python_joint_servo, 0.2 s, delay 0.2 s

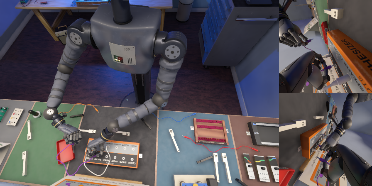R joints 11 40 -18 92 101 -49 -141, 559 -209 134, 83 30 -47, -34 94 0, 0, tips 19 35 106, 19 55 108, 7 45 62, -10 43 56, -22 41 51. L joints 18 0 -47 80 -17 -29 -38, 587 -83 82, 86 15 -48, -18 98 -2, 0, tips 18 -35 106, 20 -55 108, 7 -45 63, -10 -43 56, -22 -42 51. Torso joints 843. Base. Camera 541 228 944, -43 -18 -88, -26 96 -6
right.servo_j([0.188, 0.696, -0.319, 1.609, 1.760, -0.860, -2.461])
right.gripper.move(0.000)
right.move_thumb(0.019, 0.035, 0.106)
right.move_index(0.019, 0.055, 0.108)
right.move_middle(0.007, 0.045, 0.062)
right.move_ring(-0.010, 0.043, 0.056)
right.move_little(-0.022, 0.041, 0.051)
left.servo_j([0.321, 0.004, -0.814, 1.397, -0.292, -0.498, -0.658])
left.gripper.move(0.000)
left.move_thumb(0.018, -0.035, 0.106)
left.move_index(0.020, -0.055, 0.108)
left.move_middle(0.007, -0.045, 0.063)
left.move_ring(-0.010, -0.043, 0.056)
left.move_little(-0.022, -0.042, 0.051)
torso.move(0.843)
base.move(0.000, 0.000, 0.000)

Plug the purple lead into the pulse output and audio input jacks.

right.servo_j([0.189, 0.697, -0.319, 1.610, 1.759, -0.859, -2.459])
right.gripper.move(0.001)
right.move_thumb(0.019, 0.041, 0.103)
right.move_index(0.020, 0.049, 0.104)
right.move_middle(0.007, 0.045, 0.063)
right.move_ring(-0.011, 0.043, 0.056)
right.move_little(-0.021, 0.041, 0.052)
left.servo_j([0.336, 0.017, -0.817, 1.394, -0.271, -0.494, -0.660])
left.move_thumb(0.018, -0.043, 0.103)
left.move_index(0.020, -0.047, 0.104)
left.move_middle(0.007, -0.045, 0.062)
left.move_ring(-0.010, -0.042, 0.056)
